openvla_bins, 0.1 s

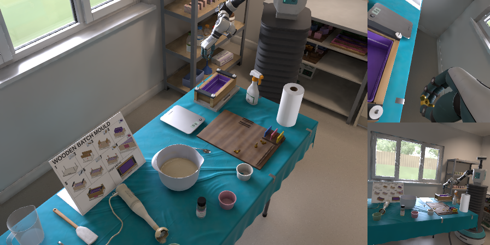R 153 -413 2344, -1 74 68, -85 35 -39, 8, tips 14 34 124, 23 57 125, 6 57 125, -10 43 56, -22 42 51. Base. Camera 1434, 0 -74 -67

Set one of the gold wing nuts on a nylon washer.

133 130 127 128 130 129 0 128 128 128 128 128 128 128 128 128 128 128 128 128 128 128 128 128 128
